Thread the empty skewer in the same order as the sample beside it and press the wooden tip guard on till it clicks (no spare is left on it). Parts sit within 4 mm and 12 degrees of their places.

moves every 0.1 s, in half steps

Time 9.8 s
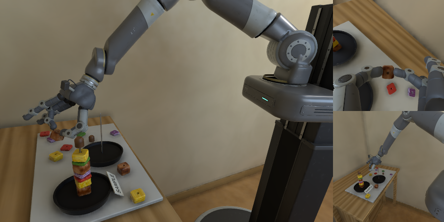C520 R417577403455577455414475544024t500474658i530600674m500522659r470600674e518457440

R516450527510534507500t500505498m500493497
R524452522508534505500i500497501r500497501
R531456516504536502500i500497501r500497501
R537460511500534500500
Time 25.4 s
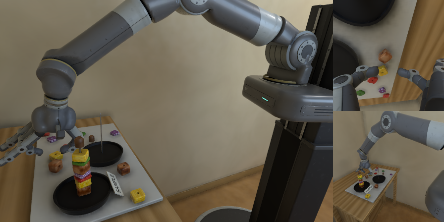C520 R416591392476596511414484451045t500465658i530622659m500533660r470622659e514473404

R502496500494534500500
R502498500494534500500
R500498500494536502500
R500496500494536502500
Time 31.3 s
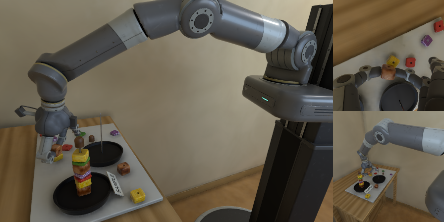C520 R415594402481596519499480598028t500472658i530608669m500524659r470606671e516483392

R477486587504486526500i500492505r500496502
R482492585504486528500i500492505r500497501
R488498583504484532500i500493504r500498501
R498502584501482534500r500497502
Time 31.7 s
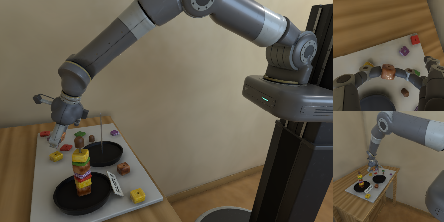C520 R410592420459589518492477597028t500472658i530599675m500524659r470603673e517471398

R510506575501484534500i500498501r500495502
R521506566502484532500i500499500r500497501
R532506555500484532500
R538502553495482534500i500499500r500496501e497472620
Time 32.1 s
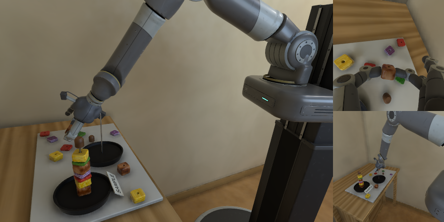C520 R413593435436576512486473595028t500472658i530597676m500524659r470600674e516461416

R542502549492480531500i500498501r500495502e500486630
R545502544488480531500e502500635
R547506546486478531500
R547508546484478531500
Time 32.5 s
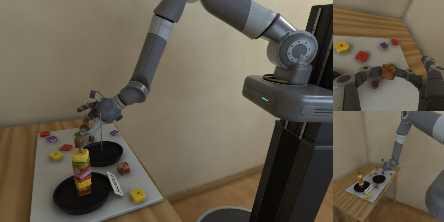C520 R423593445420559497478475594028t500472658i530595676m500524659r470595676e517461443

R543514545484478529500
R541520545482478527500
R533528539484482523500
R526538530487486517500
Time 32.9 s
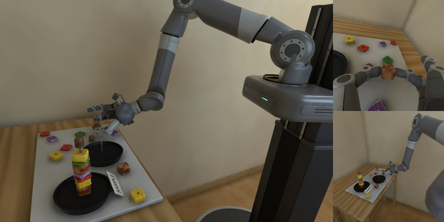C520 R431596454411541479469481593028t500472658i530595677m500524659r470595676e519472468

R515536517491490509500
R506520506
R502506502500500502500
hold
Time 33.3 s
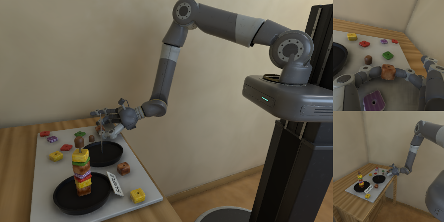C520 R433601456411536474466482592028t500472658i530595677m500524659r470595676e520480475

R500502500
hold
hold
Rt500504499m500495499
R500502500t500501500m500499500
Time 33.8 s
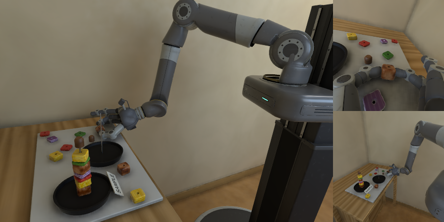C520 R433601456411536474466482592028t500472658i530595677m500524659r470595676e520480474

Rt500499500m500501500
R500500500t500497500m500502500
R500498500t500496500m500503500
R500496500t500495500i500502499m500505499r500502499
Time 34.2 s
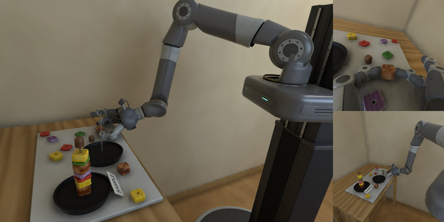C520 R433601456411537474466482592033t500469658i530595677m500526660r470595676e520480474

R500488500500498496500t500494500i500516491m500508500r500512493e501478488
R500478500501498492500i500517491r500522487e502462480
R502472500503496484500i500516490r500520488
R502472500506494476500i500515489r500513491
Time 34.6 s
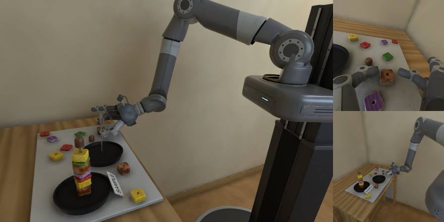C520 R434597456414543473463483592046t500464658i530611668m500533660r470614665e520473471

R502474500506492474500i500512490r500510492
R502476500508492473500i500510492
R502480500508494477500i500506495r500506496
R500484500505496482500r500503498
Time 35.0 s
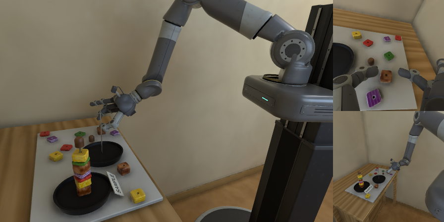C520 R434592456424559471456486589047t500464658i530623658m500534660r470623658e523460464

R502492502505498488500
R500496502
hold
hold
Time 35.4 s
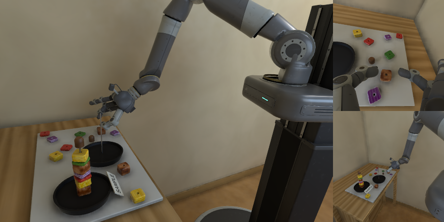C520 R435591456428563472454487588047t500464658i530624657m500534660r470625657e524458462

hold
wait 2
R500512500
R498526500500502500500
R498540500498504498500
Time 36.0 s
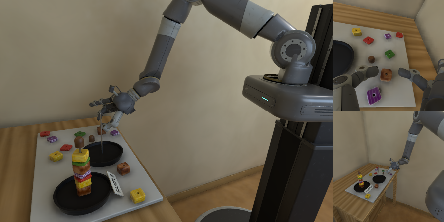C520 R434594456428563473455487588047t500464658i530624657m500534660r470625657e522460462

R498546500e480538496
R500532500500502500500e484528495
R500514498
hold
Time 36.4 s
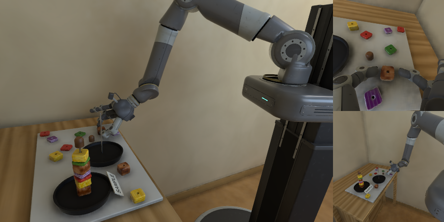C520 R434601456428564473456488589047t500464658i530624657m500534660r470625657e520465462

hold
R500500500
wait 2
Rt500508500m500492500
Rt500511500m500488500
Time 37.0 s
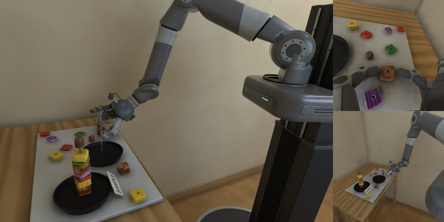C520 R434601456428564473456488589045t500464658i530624657m500533660r470625657e520465462

Rm500488500
Rt500505500m500497500
Rt500500499i500498501m500499499r500499501
Rt500502498i500493506m500496497r500495504
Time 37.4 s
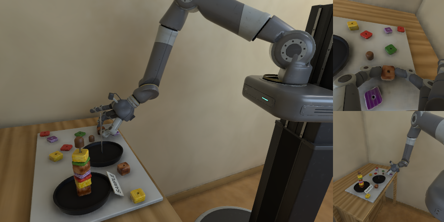C520 R434601456428564473456488589030t500472659i530624657m500526660r470625657e520465462

Ri500493506m500493496r500491508
Rt500503498i500492506m500494497
R500492500t500505498i500492506m500493498r500492506
R500478498i500492506r500492506
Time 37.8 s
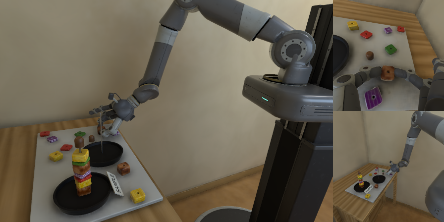C520 R434600456428564473456488589028t500472657i530615665m500524659r470616665e520465462

R501460488i500492505r500492506
R502444476i500492505r500492505
R503432460i500492505m500493498r500496503
R506426448502502500500t500505499i500492505
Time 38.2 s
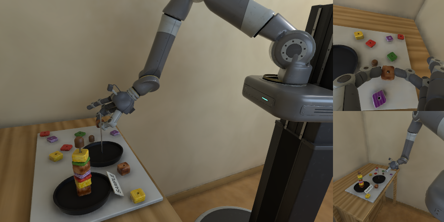C520 R435589451428564473456488589027t500473657i530605671m500524659r470606671e524455458

R507424440i500492504r500498501e530434448
R507422438500502500500i500494503r500500499e536436449
R506420442e542438455
R506420444500500502500i500496502
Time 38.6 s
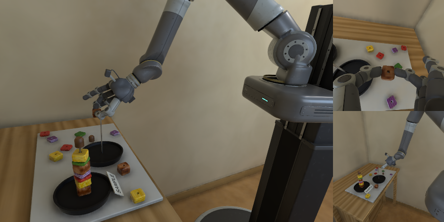C520 R436572438427564475458487590027t500473658i530598675m500524660r470602674e532440447

R511426439
R515434429
R518446425500498500500
R522458425
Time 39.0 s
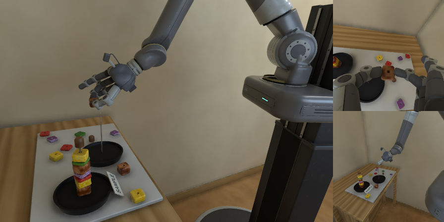C520 R439557423426563475458487590027t500473658i530595676m500524660r470602674e542429438

R521474433498496498500
R516490445
R511502465
R505504484500498500500
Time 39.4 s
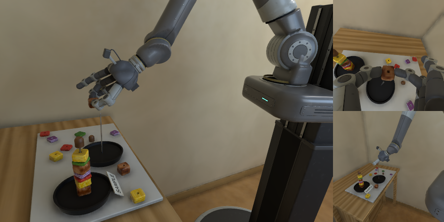C520 R443554411428564473456488589027t500473658i530595677m500524660r470602674e545426433

R500502496
hold
hold
hold
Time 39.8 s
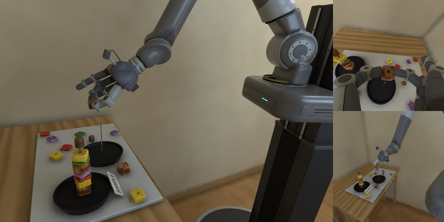C520 R443554411428564473456488589027t500473658i530595677m500524660r470602674e545426433

hold
hold
R508500503
R514502505
R517504509
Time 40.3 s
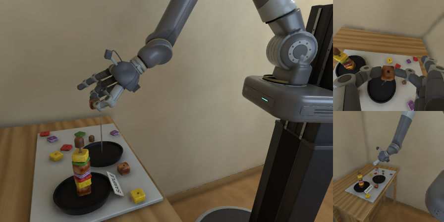C520 R445554411428563473456487589027t500473658i530595677m500524660r470602674e545426433

R519506509e502496494
R514510505e499500492
R508512501
R504518500
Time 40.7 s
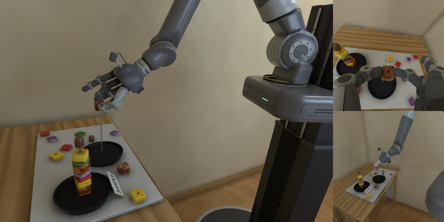C520 R448557412428563473456488589027t500473658i530595677m500524660r470602674e545426432

R500520500
R500524500
R500528500
R500538500
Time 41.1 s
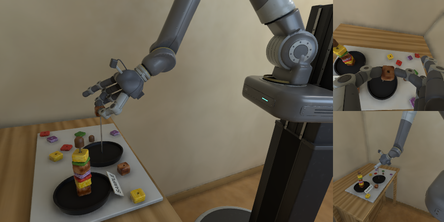C520 R448562412428563473456488589027t500473658i530595677m500524660r470602674e541429432

R500554500
R500572500
R500584502
R500590502e438568491
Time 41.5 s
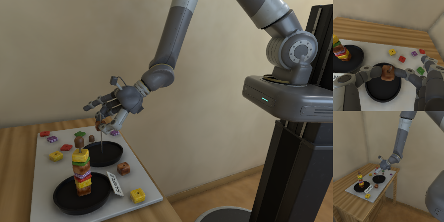C520 R447577412428564473455488589027t500473658i530595677m500524660r470602674e530440432

R502590502
R502584498
R502572500
R500544500
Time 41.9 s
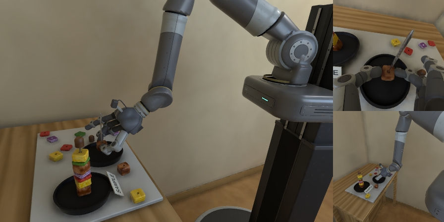C520 R448595413428564473456488589027t500473658i530595677m500524660r470602674e519455432

R500516500
hold
R502500500
hold
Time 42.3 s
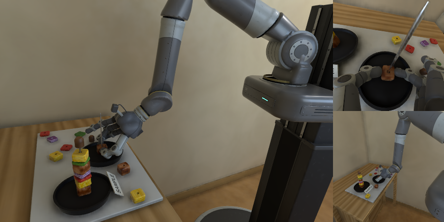C520 R448597413428563473456488589027t500473658i530595677m500524660r470602674e518457432

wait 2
R500500500t500502499m500496499r500503498
R500502500t500500501m500499500r500501500
Rt500498500m500501500
Rt500497500m500503500
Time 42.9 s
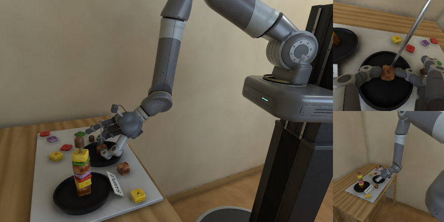C520 R448598413428564473456488589029t500472659i530595677m500525660r470601674e518457432

Rt500496499m500504499
R502498500t500491501i500509496m500508499r500507496
R508492503t500493500i500517491r500513491
R513486509t500495500i500517490r500511492
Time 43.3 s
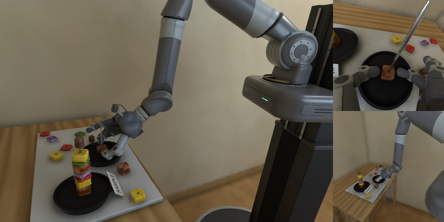C520 R448597413428564473456488589043t500465659i530602673m500532659r470607671e518456432

R518478521500494500500i500515490r500510493
R517472535500488502500i500513491m500501501r500512491e516476531
R502474548500480504500i500512491r500510492
R482480553500476504500i500508493r500506494
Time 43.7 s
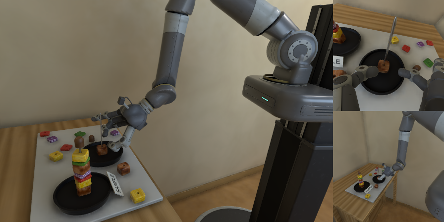C520 R451592419429562467448486585047t500463658i530620661m500534660r470621661e521452439

R458486553502472502500r500504496
R440488548502470500500r500503497
R421492534504472498500r500505496e490526523
R408496517508474497500e480536498
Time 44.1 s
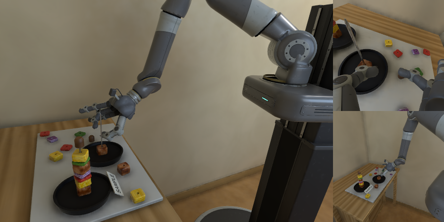C520 R439589429437563454432485572047t500463658i530624657m500534660r470621660e521456448

R408498493508476495500e475538482
R418500472509480493500r500501499
R430498449511482491500
R439494429511484491500
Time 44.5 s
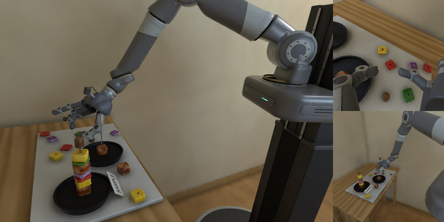C520 R421589424450569448420485558047t500463658i530624657m500534660r470625657e515464442

R452492418511488489500
R464496419513492489500
R475508432511494491500
R486522453507496492500
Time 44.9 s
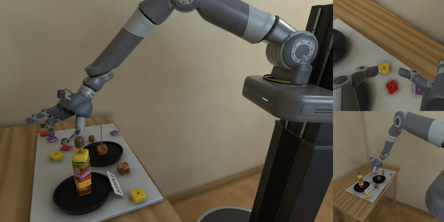C520 R412589407460577451414488550047t500463658i530624657m500534660r470625657e512470428

R492518477
R498508494
hold
hold
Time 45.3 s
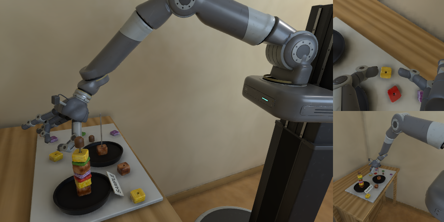C520 R411592404461578451414488549047t500463658i530624657m500534660r470625657e511472425

hold
hold
hold
R498512500500502500500
R498528500
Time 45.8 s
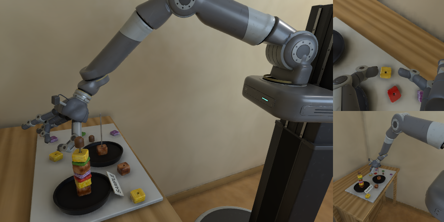C520 R411593404461578452414488550047t500463658i530624657m500534660r470625657e511473425

R500544498500502500500
R500548500500504500500
R500534500
R500514500
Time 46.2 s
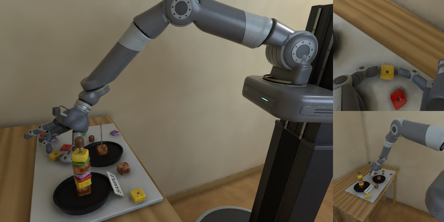C520 R411602404460579452415488551047t500463658i530624657m500534660r470625657e509479425

R500502500
hold
hold
Rt500508500m500491500
Rt500511500m500488500
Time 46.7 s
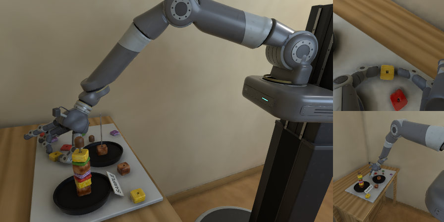C520 R411602404460578452415488552041t500466658i530624657m500530660r470625657e509480425

Rm500488500
Rt500511500m500494500
Rt500499499m500498498
Rt500500498i500497503m500495497r500497503
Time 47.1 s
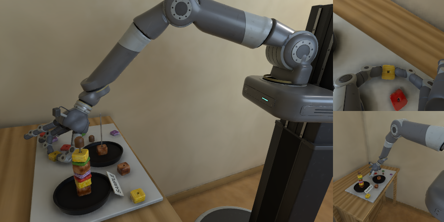C520 R411602404460578452415488552030t500472659i530624657m500526661r470625657e509479425

Rt500500497i500493506m500491495r500493506
Rt500503497r500493506
R500492500t500505498i500492506m500492497r500492506
R502478502i500492506r500492506
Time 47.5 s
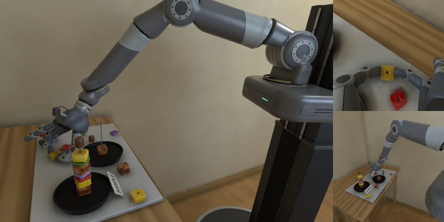C520 R411601404460578452415488552028t500471657i530616664m500523659r470616664e509479425

R506458504500504502500i500492506r500492506
R513440511498508502500i500492505r500492505
R523426518498512502500i500492505r500492505
R532418527498518502500i500492505r500492505
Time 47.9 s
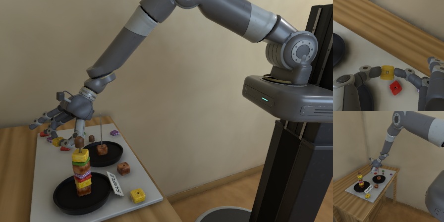C520 R414587407455577455420487558028t500471657i530607670m500523659r470607670e513467426

R540414525498522500500i500492505r500492505
R547414520500522500500
R555420510500524500500
R564426501500526498500
